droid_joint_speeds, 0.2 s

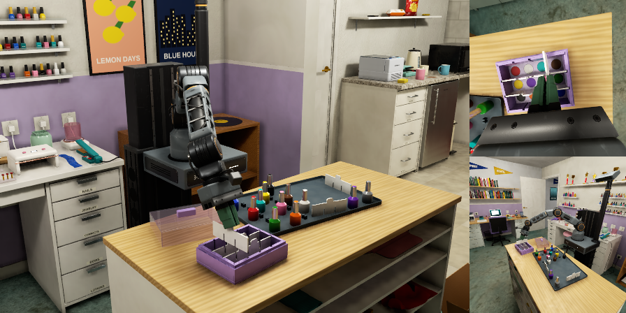R joints 31 54 64 25 38 131, 659 -297 125, 50 1 -87, 3 -100 0, 2. Torso joints 577. Base. Camera 1461 -971 622, -72 62 -30, 65 76 0

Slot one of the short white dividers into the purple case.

[0.01, 0.05, -0.02, 0.05, 0.00, -0.06, 1.00, 0.000, 0.000, 0.000, 0.00]
